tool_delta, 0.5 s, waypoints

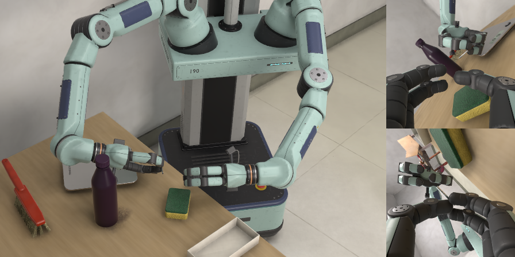R -42 1298 1393, 95 29 10, -29 75 59, 0, tips 0 -7 158, 15 6 159, -15 5 159. L 23 1292 1331, -99 1 -10, -6 71 70, 10, tips 0 17 158, 15 -16 160, -15 -16 160. Camera 1390, 2 64 77, 100 -4 0

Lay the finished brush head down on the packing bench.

R509523503460527484500t500503499i500499499m500499499 L501498476500500500501t500499500i500500500m500500500
